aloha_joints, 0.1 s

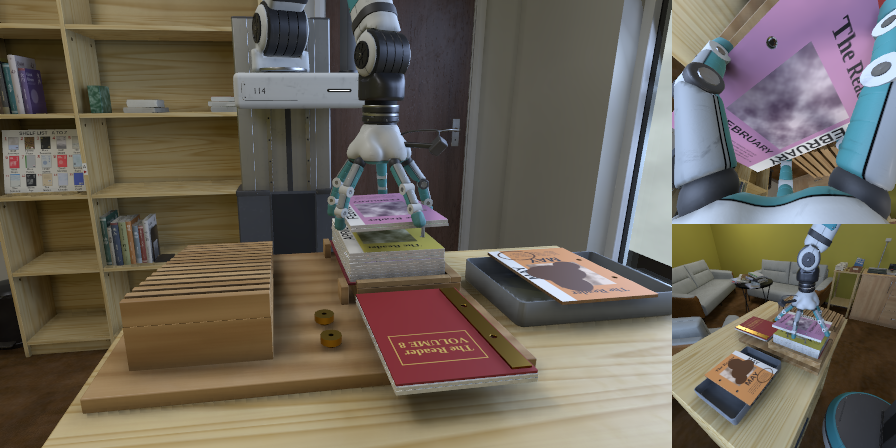R joints -20 41 113 -1 26 109, 505 160 126, 0 -1 -100, 3 -100 1, 153, tips 0 -89 146, 112 -37 129, 44 69 149, -45 70 148, -113 -36 129. Torso joints 867. Base. Camera 1215 17 303, -96 10 -26, 10 99 -1
[-0.348, 0.714, 1.974, -0.024, 0.458, 1.910, 0.97, 0.000, -0.089, 0.146, 0.112, -0.037, 0.129, 0.044, 0.069, 0.149, -0.045, 0.070, 0.148, -0.113, -0.036, 0.129, 0.867, 0.000, 0.000, 0.000]

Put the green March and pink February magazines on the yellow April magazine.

[-0.353, 0.732, 1.967, -0.045, 0.454, 1.934, 0.87, 0.000, -0.036, 0.149, 0.107, -0.034, 0.134, 0.043, 0.027, 0.151, -0.042, 0.026, 0.150, -0.107, -0.035, 0.134, 0.866, 0.000, 0.000, 0.000]
